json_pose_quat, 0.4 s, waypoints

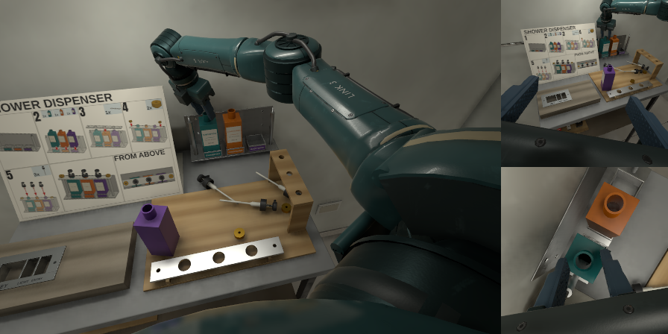R 646 -345 170, 8 -35 -93, -97 -23 0, 40. L 262 330 405, 62 -72 -32, -79 -59 -18, 110. Base. Head -40 44. Camera 93 -53 536, 55 -46 -69, -64 -77 0
{"right": {"position": [0.646, -0.345, 0.170], "rotation": [0.114, 0.770, -0.611, 0.144], "gripper": 0.040}, "left": {"position": [0.262, 0.330, 0.405], "rotation": [0.193, 0.703, -0.408, 0.550], "gripper": 0.110}, "base": [0.000, 0.000, 0.000], "head": [-0.699, 0.766]}

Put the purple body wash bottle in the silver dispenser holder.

{"right": {"position": [0.582, -0.279, 0.214], "rotation": [0.117, 0.773, -0.607, 0.146], "gripper": 0.043}}
